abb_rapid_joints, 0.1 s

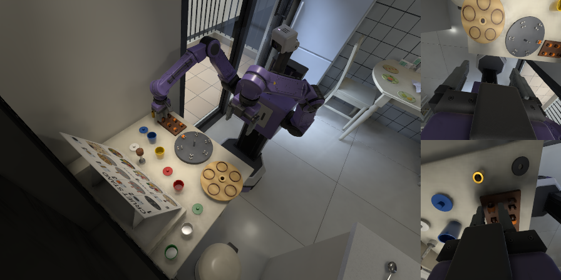R joints 152 16 -3 89 7 -74 103, 533 -354 44, 0 0 -100, -100 -7 0, 33. L joints 157 -1 35 53 39 -136 80, 482 82 323, 0 0 -100, 0 -100 0, 94. Torso joints 514. Base. Camera 1000 298 885, -52 -33 -79, -67 73 14
T_ROB_R: MoveAbsJ [152.4,15.9,-3.2,89.1,6.6,-73.7,102.7], vmax, fine, tool0;
T_ROB_R: g_MoveTo 32.7;
T_ROB_L: MoveAbsJ [156.9,-0.7,34.5,52.8,38.6,-136.5,80.1], vmax, fine, tool0;
T_ROB_L: g_MoveTo 94.0;
Set_torso [513.9];
Set_base [0.0,0.0,0.0];

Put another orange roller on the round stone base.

T_ROB_R: MoveAbsJ [151.3,16.3,-3.0,90.0,5.2,-71.1,102.2], vmax, fine, tool0;
T_ROB_L: MoveAbsJ [157.0,-0.6,34.5,53.2,38.2,-136.0,79.8], vmax, fine, tool0;
Set_torso [514.9];
